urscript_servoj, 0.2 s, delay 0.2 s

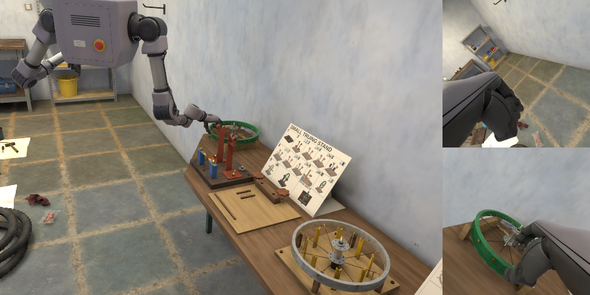R joints -5 8 71 -56 -35 83, 471 -413 114, 26 -22 -94, 71 -62 34, 45, tips 15 16 124, 23 77 125, 5 76 125, -11 40 66, -27 38 60. L joints -5 39 126 17 -86 41, 440 420 362, 0 0 -100, -93 -37 0, 0, tips 21 -44 81, 20 -47 125, 5 -44 74, -11 -40 66, -27 -38 60. Torso joints 677. Base. Camera -1342 -798 871, 89 16 -42, 21 -98 6
servoj([-0.0803, 0.1416, 1.2458, -0.9769, -0.6053, 1.4571]) # right
rq_move(135) # right
set_thumb([0.015, 0.016, 0.124]) # right
set_index([0.023, 0.077, 0.125]) # right
set_middle([0.005, 0.076, 0.125]) # right
set_ring([-0.011, 0.040, 0.066]) # right
set_little([-0.027, 0.038, 0.060]) # right
servoj([-0.0854, 0.6792, 2.2076, 0.2996, -1.4944, 0.7239]) # left
rq_move(255) # left
set_thumb([0.021, -0.044, 0.081]) # left
set_index([0.020, -0.047, 0.125]) # left
set_middle([0.005, -0.044, 0.074]) # left
set_ring([-0.011, -0.040, 0.066]) # left
set_little([-0.027, -0.038, 0.060]) # left
set_torso([0.677])
set_base([0.000, 0.000, 0.0000])

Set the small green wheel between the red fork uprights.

servoj([-0.0778, 0.1654, 1.1627, -1.0519, -0.5314, 1.5580]) # right
set_middle([0.005, 0.077, 0.125]) # right
set_little([-0.027, 0.038, 0.059]) # right
servoj([-0.0856, 0.6799, 2.2076, 0.3008, -1.4939, 0.7247]) # left
set_index([0.020, -0.048, 0.125]) # left
set_middle([0.005, -0.043, 0.075]) # left
set_little([-0.027, -0.037, 0.060]) # left
